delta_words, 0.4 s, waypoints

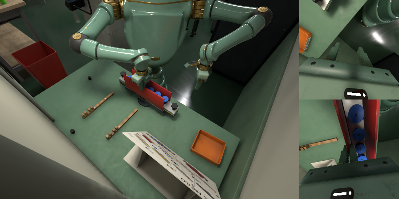R -27 656 555, 2 100 -1, 62 -1 79, 6. L 280 625 566, 0 100 0, 13 0 99, 56. Base. Camera 1657, 2 81 58, 100 -2 0

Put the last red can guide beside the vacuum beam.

R right 1 down 10 near 1 tipleft 1 close 6 L right 0 B500500500
